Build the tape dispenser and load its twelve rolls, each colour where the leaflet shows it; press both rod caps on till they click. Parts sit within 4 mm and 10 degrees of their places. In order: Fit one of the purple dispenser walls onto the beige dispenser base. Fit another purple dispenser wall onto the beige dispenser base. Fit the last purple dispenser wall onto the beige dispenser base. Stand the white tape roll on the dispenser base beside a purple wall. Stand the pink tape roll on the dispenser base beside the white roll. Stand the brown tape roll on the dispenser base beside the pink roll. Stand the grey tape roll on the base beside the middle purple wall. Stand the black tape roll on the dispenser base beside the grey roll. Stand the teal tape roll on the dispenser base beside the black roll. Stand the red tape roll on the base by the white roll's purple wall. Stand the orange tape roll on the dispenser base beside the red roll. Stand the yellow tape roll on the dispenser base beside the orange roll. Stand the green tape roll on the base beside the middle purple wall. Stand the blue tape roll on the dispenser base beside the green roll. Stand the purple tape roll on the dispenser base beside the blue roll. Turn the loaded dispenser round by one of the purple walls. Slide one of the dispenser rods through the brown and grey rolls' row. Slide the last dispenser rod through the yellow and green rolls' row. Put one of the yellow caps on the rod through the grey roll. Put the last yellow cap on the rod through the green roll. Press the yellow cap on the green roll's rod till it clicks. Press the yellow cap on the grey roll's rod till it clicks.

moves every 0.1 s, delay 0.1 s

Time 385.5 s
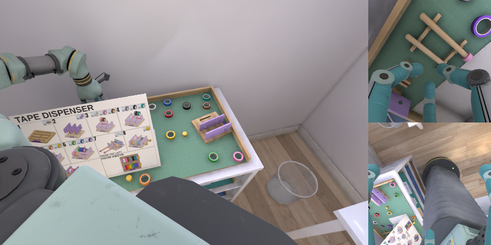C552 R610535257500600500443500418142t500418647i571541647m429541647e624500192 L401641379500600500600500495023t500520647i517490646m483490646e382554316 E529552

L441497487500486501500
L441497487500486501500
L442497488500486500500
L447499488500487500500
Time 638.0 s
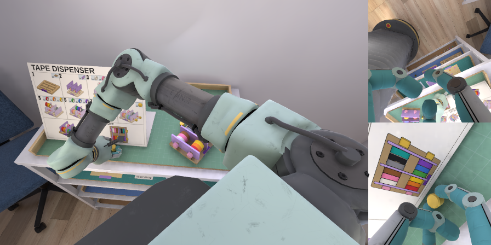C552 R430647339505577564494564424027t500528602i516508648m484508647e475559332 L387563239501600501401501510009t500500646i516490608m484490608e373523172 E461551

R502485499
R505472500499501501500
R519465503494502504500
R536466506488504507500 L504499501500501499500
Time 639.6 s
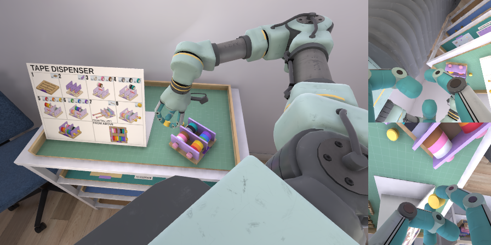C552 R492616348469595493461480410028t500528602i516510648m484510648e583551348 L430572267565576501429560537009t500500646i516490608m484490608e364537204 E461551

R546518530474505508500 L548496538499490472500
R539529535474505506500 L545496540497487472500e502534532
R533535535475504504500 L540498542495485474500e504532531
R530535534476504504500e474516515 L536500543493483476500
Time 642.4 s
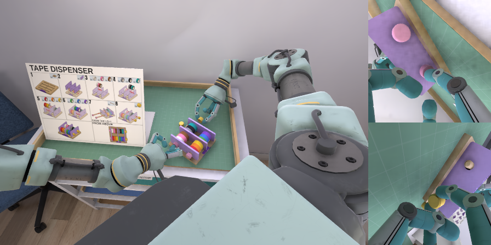C552 R520645372452565441460424450028t500528602i516510648m484510648e571569350 L489643334554553565466585459009t500500646i516490608m484490608e408566276 E461551

hold
hold
hold
hold
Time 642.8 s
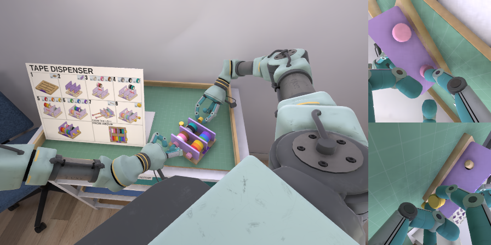C552 R520645372452565441460424450028t500528602i516510648m484510648e571569350 L489643334554553565466585459009t500500646i516490608m484490608e408565276 E461551

R499498497 Lt500500501
R498498497 L500498500
hold
hold
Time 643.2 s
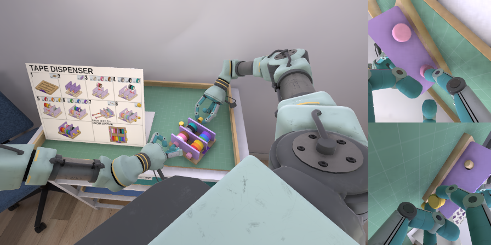C552 R519645371452565441459424450028t500528602i516510648m484510648e571569350 L489643335554553565466585459009t500500647i516490608m484490608e408565276 E461551

hold
Lt500500499
hold
hold
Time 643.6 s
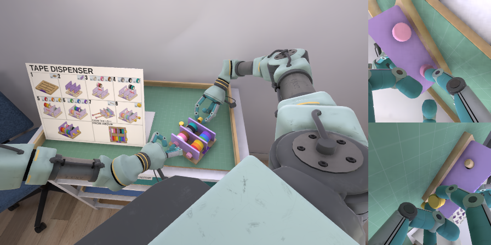C552 R519645371452565441459424450028t500528602i516510648m484510648e571569350 L489643335554553565466585459009t500500647i516490608m484490608e408565276 E461551

hold
Lt500499500
R499498497
R497500496499498500500i493500498m506499498
R495501494498497501500t500500499
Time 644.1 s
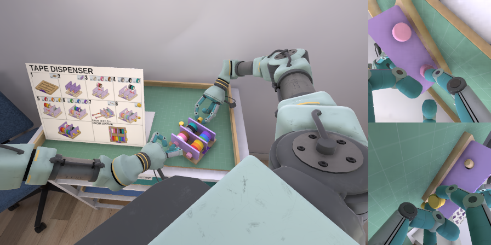C552 R518645371452564440460423450028t500528602i516510648m484510648e571569350 L489643335554553565466585459009t500500647i516490608m484490608e408565276 E461551

R494501493
R495500492500499500500 L500499499
R495499492t500500501
R496498492
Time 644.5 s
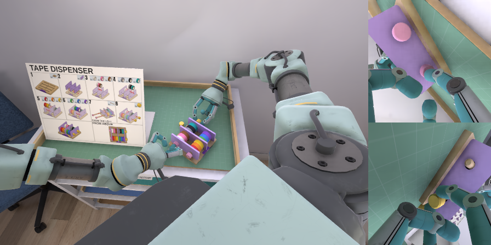C552 R517646369453564439461423450028t500528601i516510648m484510648e570570350 L489643335554553565466585459009t500500647i516490608m484490608e408565276 E461551

R496498493500500500500
R496498493
R496498493
R496498493
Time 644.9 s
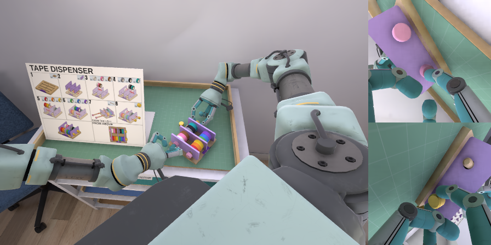C552 R515646367453563439461423450028t500528602i516510648m484510648e571570350 L489643335554553565466585459009t500500647i516490608m484490608e408565276 E461551

R497498495
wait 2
Lt500500499
hold
Rt500500499i502501500m498501500
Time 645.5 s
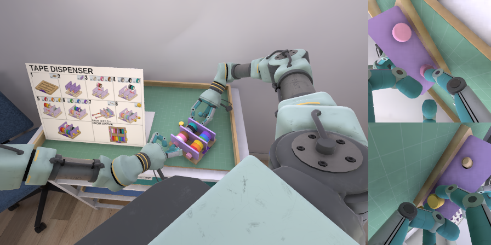C552 R515646366453564439461423450027t500528602i516509648m484509647e572570350 L489643335554553565466585459009t500500646i516490608m484490608e408565276 E461551

hold
Lt500499500
Rt500500501i502502500m498502500
hold
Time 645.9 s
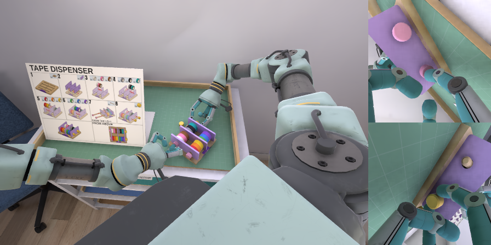C552 R514646366453563439461423450031t500528602i518510648m482510647e572570350 L489643335554553565466585459009t500500646i516490608m484490608e408565276 E461551

Lt500500501
Ri502501499m498501499
Rt500500499m498502500
Rm498501500
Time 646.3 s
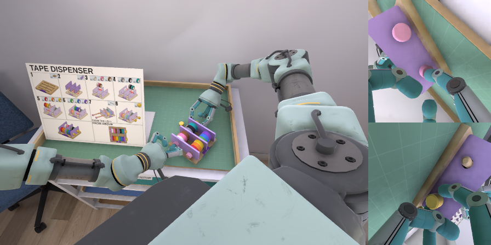C552 R515646366453563439461423450034t500528602i520511647m480511647e572570350 L489643335554553565466585459009t500500647i516490608m484490608e408565276 E461551

Ri501501500m499501500
Rt500500501
hold
hold
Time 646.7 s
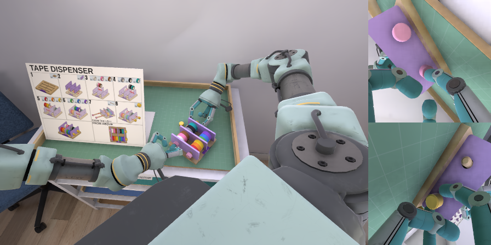C552 R515646366453563438461423450035t500528602i521512647m479512647e572570350 L489643335554553565466585459009t500500647i516490608m484490608e408565276 E461551

hold
Rt500500499 Lt500500499
hold
hold
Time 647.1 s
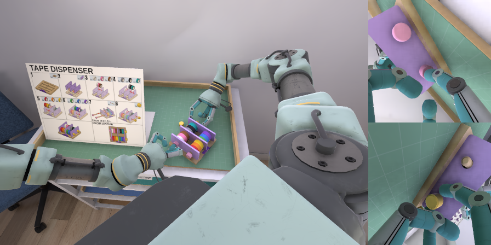C552 R514646366453563438461423450035t500528602i521512647m479512647e572570350 L489643335554553565466585459009t500500646i516490608m484490608e408565276 E461551

R507493506t500500501 L490494492500502501500
R512487514500500499500 L479488486500505502500
R512483516499504492500 L464477484499510503500e469469483
R505481510497507485500 L457468485498514504500t500500501e465459478
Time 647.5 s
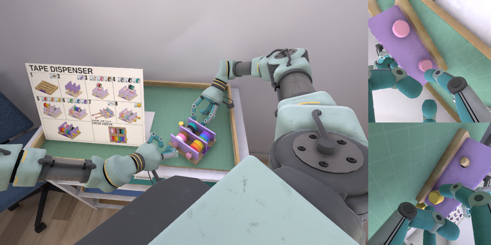C552 R518643370454564439459424451035t500528603i521512647m479512647e570568351 L483639331556555562462584461009t500500646i516490608m484490608e401560272 E461551

R498481504495511477500t500500499e496491503 L452462484498516507500e463454472
R493482500494514472500e489480507 L453461481497516508500e465457468
R490483498494515469500 L454461477497515509500
R490483497494516468500 L455461475497515509500
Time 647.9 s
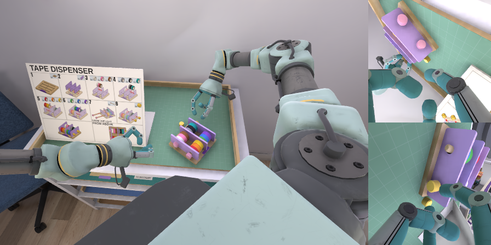C552 R517637372467573440429439465035t500528602i521512647m479512647e569561353 L465626325562562548447578467009t500500647i516490608m484490608e389542261 E461551

R489485497495516469500t500500501 L455463472497514510500
R489487497496517469500 L456464471496513510500
R488489497498517469500 L457465468495511511500
R487491496499518469500t500500499 L458466467495510512500e489463464
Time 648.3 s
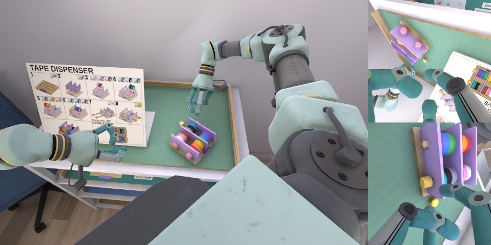C552 R513632371485579441405472486035t500528603i521512647m479512647e562555355 L448613314560572535433569473009t500500647i516490608m484490608e381527247 E461551

R485494496501518470500 L459467465495509512500e492464464
R485496496503519470500 L458468464495508512500e495465464
R484498496505519470500t500500501 L459468463495507512500e497468463
R483500496506519470500t500500501 L460469462495507513500e495477460
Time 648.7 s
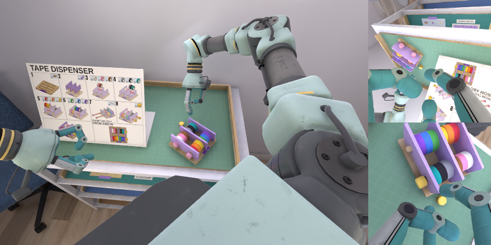C552 R508631371503583445401510510036t500528602i521512647m479512647e552552357 L433601301551582525420556478009t500500647i516490608m484490608e379513233 E461551

R483502496507519471500 L461470461494505513500e492486457
R482502497508519471500 L461470460494504513500e490493456
R482503496509519471500t500500499e456507500 L462470459494502513500e490497455
R482504496509518471500e452512498 L462470459494501513500e491500456
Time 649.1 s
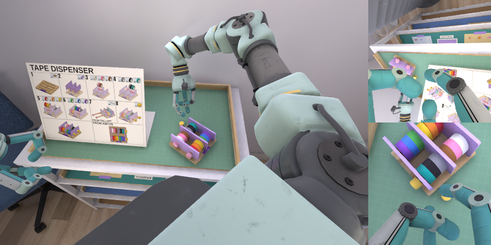C552 R502633370522584450417543535036t500528602i521512647m479512647e537551358 L418590286538591516411540479009t500500647i516490608m484490608e376508215 E461551

R484506496508517472500e452516495 L464470458494500512500e492504457
R485508497508516475500t500500501e451520493 L465470457494499512500e496502458
R488513497506513480500t500500501e458524491 L467471455493498512500e498502459
R492517497504509486500 L470470453493496512500e502499460
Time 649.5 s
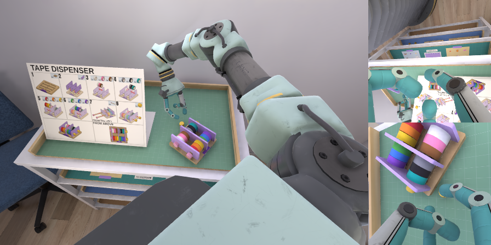C552 R497636370539578451444562555036t500528603i521512647m479512647e522557357 L404580270523597510406524476009t500500647i516490608m484490608e374509197 E461551

R497513498502505493500 L472470452494495512500e502502460
Rt500500499 L474471451494493511500e505501460
L478473450494492510500e503508461
L481474451495491509500e502514464
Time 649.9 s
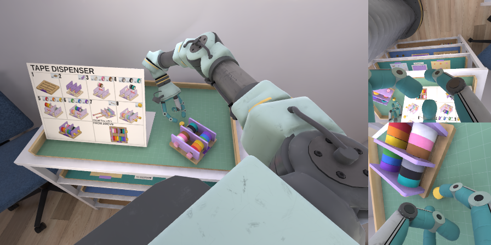C552 R496640370542576451451565559036t500528602i521512647m479512647e517562355 L393569252508600504406509467009t500500647i516490608m484490608e375510180 E461551

Rt500500501 L485478458496491508500e502513470
Rt500500501 L489483467497492506500e503509479
L494490480e502504490
L499495492498498501500
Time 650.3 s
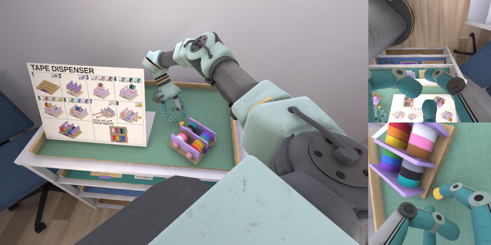C552 R496639370541577451451564559036t500528603i521512647m479512647e517562356 L388563239500600501409501458009t500500647i516490608m484490608e376515170 E461551

Rt500500499
hold
hold
Rt500500501
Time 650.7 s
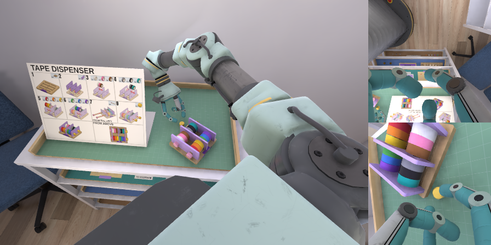C552 R496640370541577451451564558036t500528602i521512647m479512647e517562355 L388563239500600500410500457009t500500647i516490608m484490608e376515170 E461551

Rt500500501
R502499498
R503499499
Rt500500499
hold
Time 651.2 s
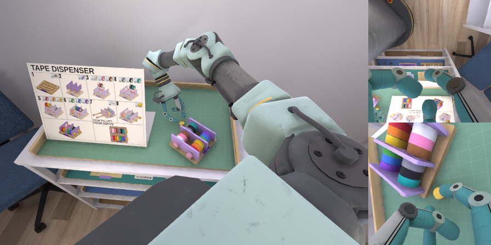C552 R496640370541577451451564559036t500528602i521512647m479512647e517562355 L388563239500600500410500457009t500500647i516490608m484490608e376515170 E461551

L502499499
hold
Rt500500501
Ri502501500m498501500
hold
Rt500500499m498501500
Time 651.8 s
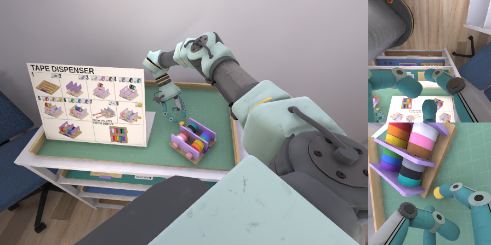C552 R496640370541577451451564559038t500528603i523513647m477513647e517562355 L388563239500600500410500457009t500500647i516490608m484490608e376515170 E461551

Ri502501500m498501500
hold
Rt500500501
Rt500500501
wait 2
Rt500500499
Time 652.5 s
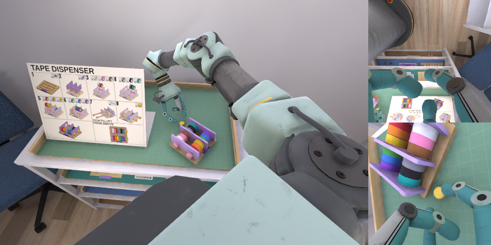C552 R496640370541577451451564559040t500528602i524514647m476514647e517562355 L388563239500600500410500457009t500500647i516490608m484490608e376515170 E461551

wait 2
R503506496t500500501
R505514494t500500501
R507519492
R507517493
R505510495
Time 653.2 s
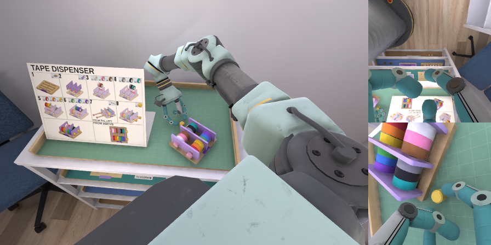C552 R498645368542576451451564558040t500528603i524514647m476514647e519565355 L388563239500600500410500457009t500500647i516490608m484490608e376515170 E461551

hold
hold
hold
Ri496498501m504498501
hold
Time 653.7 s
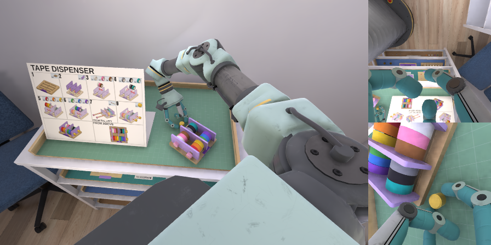C552 R498647368541577451451564559040t500529603i524514647m476514647e519566355 L388563239500600500410500457009t500500647i516490608m484490608e376515170 E461551

hold
Ri496498501m505497500
Ri495497499m505497499
Ri494497499m506497499
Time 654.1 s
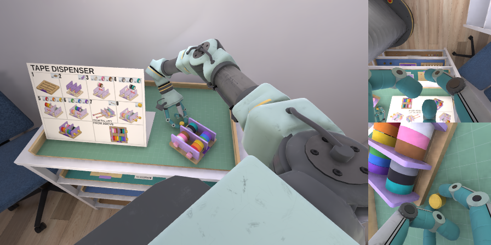C552 R498647368541577451451564559033t500529603i519511648m481511648e519566355 L388563239500600500410500457009t500500647i516490608m484490608e376515170 E461551

Ri495497499m505497499
Ri493497498m506497499
Ri492497497m507498498
Ri491497496m509499497
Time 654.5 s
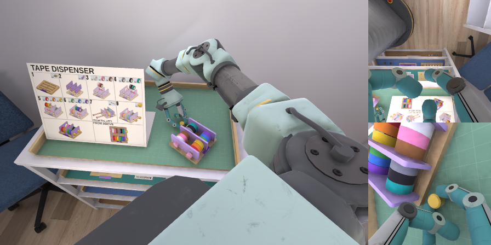C552 R498647368541577451451564559028t500528603i517508648m483508648e519566355 L388563239500600500410500457009t500500647i516490608m484490608e376515170 E461551

Ri490498496m511500496
Ri490499496m511501496
Ri489500496m511501496
R501497499 L503499501500501499500
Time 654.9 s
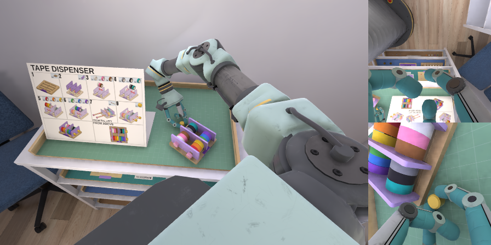C552 R498647368541577451451564559027t500529603i516508647m484509648e519566355 L388563239500600500410500457009t500500647i516490608m484490608e376515170 E461551

R498487503 L513502506500504495500
R495476508500499501500 L525506513501508489500
R499470512498495507500 L538510521501511483500
R507471514496491514500 L547512526502513479500
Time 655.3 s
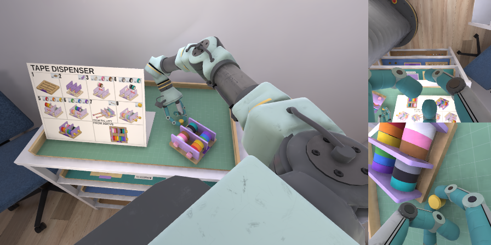C552 R497642370541577451450564558028t500528603i516508647m484510648e518562356 L394565242509600500407508463009t500500647i516490608m484490608e374515175 E461551

R517477514493486522500 L553510528502512476500
R524483513492483527500 L556508528503510475500e490508535
R528488511491482529500 L557505528503506473500
R528489511491482529500 L557502529503504473500
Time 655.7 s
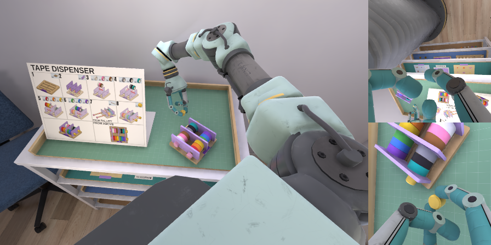C552 R503634375527582451424550541028t500529603i516508647m484510648e534555358 L414569252538593499410537477009t500500647i516490608m484490608e371518187 E461551

R527489511490482529500 L555500530502501472500
R526489511491481529500 L553498531502499472500
R526491508492481530500 L551497533501495472500
R526493504494481530500 L550495535500491473500e495523536
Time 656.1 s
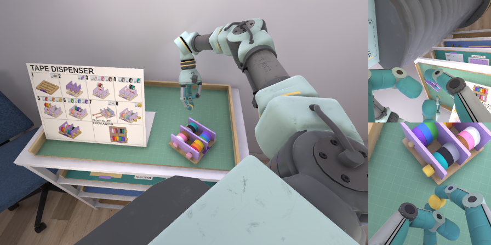C552 R512631380508583445403520516028t500528603i516508647m484510648e546555358 L435568264567574500428566479009t500500647i516490608m484490608e367525201 E461551

R525497498497481530500 L548496539498487473500e496525535
R524501493499481531500 L546498542496484474500
R523505487502482531500 L541502545493481475500
R521508483504483531500 L537507548491479478500
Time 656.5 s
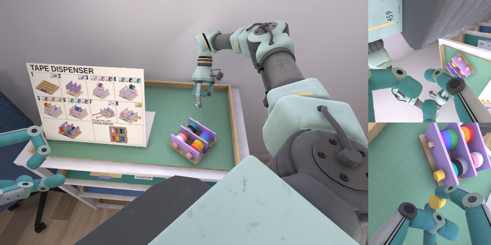C552 R520630379490580441402481491028t500529603i516508647m484510648e561556356 L453567279587548510457584467009t500500647i516490608m484490608e366534214 E461551

R520509480506483531500 L532516549488477481500
R520510479506483531500 L528524547487477485500
R520510479506484531500 L524535541488478491500
R519511479506484531500 L521544535490481498500
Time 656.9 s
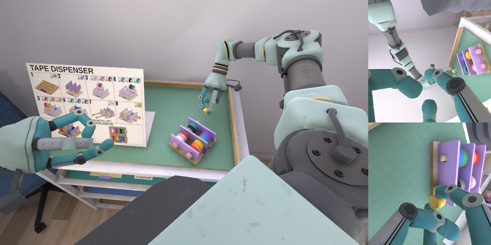C552 R527634372471577443421447469028t500529603i516508647m484510648e578559349 L465573298591531529489584446009t500500647i516490608m484490608e368544228 E461551

R518514478506484530500 L519551527495485504500
R515517479505485528500 L519555522499489509500
R508520481504490520500 L520556517503492513500
R502521485503494512500 L521556514505494515500
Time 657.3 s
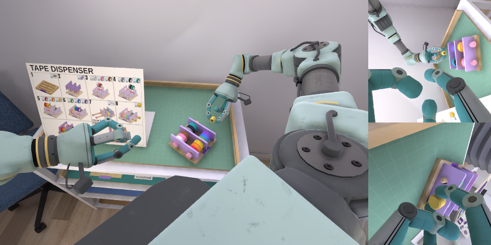C552 R533640365456567440454426452028t500528603i516508647m484510648e585564345 L472592309583537542495580440009t500500647i516490608m484490608e375545243 E461551

R499515490 L524555512506494516500
R498506494500499502500 L527554510507494516500
R499500497 L531552508509494517500e555501560
L535550506511494517500e559511557
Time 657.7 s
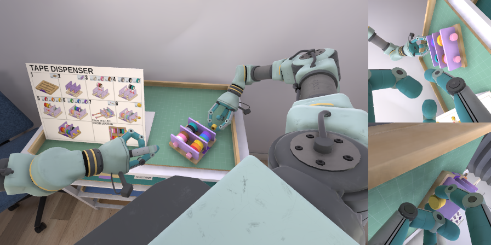C552 R533645362453564440461423449028t500529603i516508647m484510648e585566344 L481614314571549551483582445009t500500647i516490608m484490608e390545263 E461551

L540545505513493517500e561529550
L542541504513493516500e550550535
L534538506509494512500e535559518
L523534510505497507500e518557503
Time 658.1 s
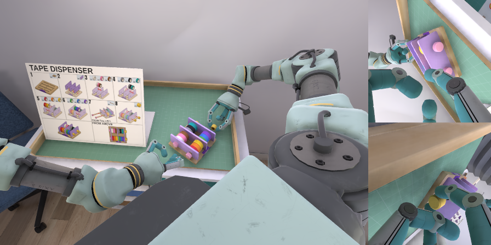C552 R532646362453564440461423449028t500528603i516508647m484510648e584566344 L495631317556553564469585456009t500500647i516490608m484490608e408560277 E461551

L514529512e509547496
L511522513e507536495
L510513512e508522498
L509505510e507512500
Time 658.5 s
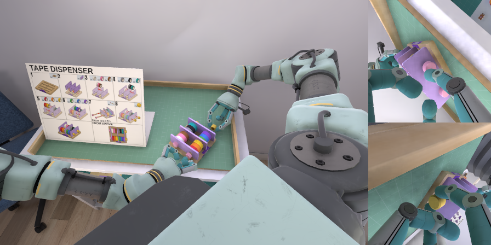C552 R532645362453564440461423449028t500529603i516508647m484510648e585566344 L501642322552553566467585458009t500500647i516490608m484490608e412575276 E461551

L506499505e505505501
L502498502e502501501
Le502500501
Lt500500499
